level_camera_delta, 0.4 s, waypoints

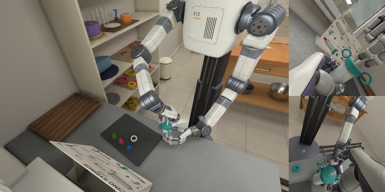R 89 613 516, -2 100 1, 97 2 24, 61, tips 15 8 124, 24 85 125, 6 85 125, -10 41 66, -21 39 60. L 86 707 516, -93 1 37, 37 3 93, 36, tips 15 -20 124, 22 -71 125, 4 -71 125, -12 -72 121, -27 -68 109. Camera 787, -4 64 77, 100 6 0

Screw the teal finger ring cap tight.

R500528500501467500501t500500500i500500500m500500500r500500500l500500500 L500500500500500500485t500468490i499516496m500509497r500504499l499501500
